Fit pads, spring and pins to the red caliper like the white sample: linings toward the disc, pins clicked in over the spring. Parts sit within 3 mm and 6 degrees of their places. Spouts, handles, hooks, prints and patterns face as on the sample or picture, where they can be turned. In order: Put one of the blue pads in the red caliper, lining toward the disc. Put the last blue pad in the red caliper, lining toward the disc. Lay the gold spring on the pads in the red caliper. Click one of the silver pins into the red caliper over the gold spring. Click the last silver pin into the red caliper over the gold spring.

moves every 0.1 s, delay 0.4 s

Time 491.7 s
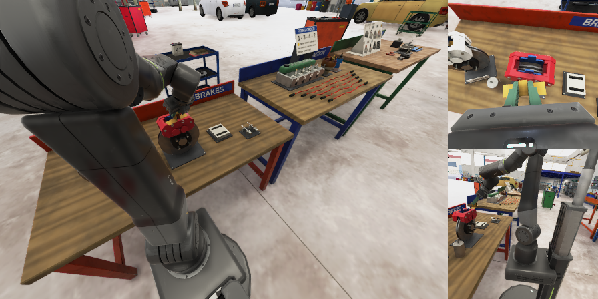C547 R445594395456579542569499573018e468507286 E464547

R494503509501504500500
hold
R500500499
hold
hold
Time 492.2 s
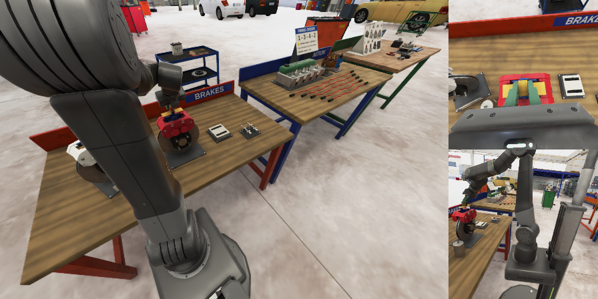C547 R436597411466579550582499557018e464509298 E464547

hold
hold
R501499499
hold
R501499499
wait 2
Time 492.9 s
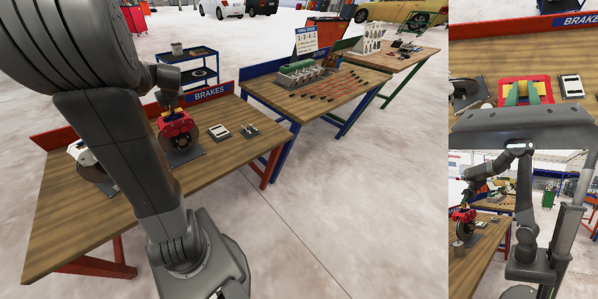C547 R436597412467579551583499556018e463509299 E464547

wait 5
R500502499
R500506499
R500510499499500501500
R500513499
R500513499
R500511499
R500509499
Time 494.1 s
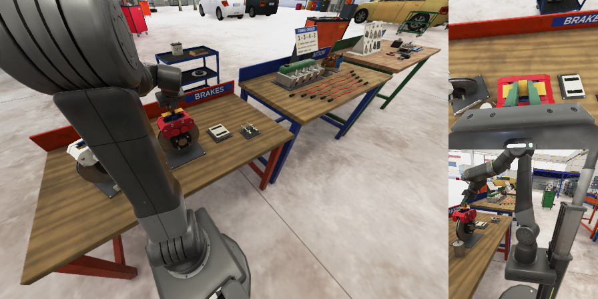C547 R436598412467579551583499556018e463509299 E464547

R500508499
R500508499
R500508499
R500507499
R500504499
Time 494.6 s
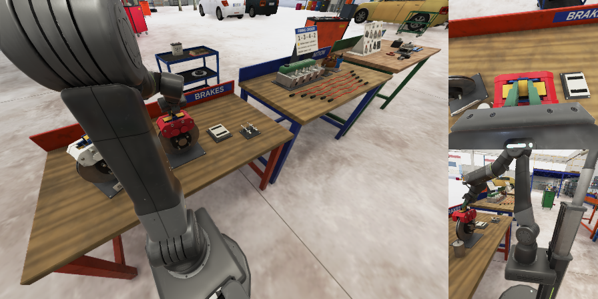C547 R436605412466579551583500556018e462510303 E464547

R500502499
hold
hold
R500501499499500500515
hold
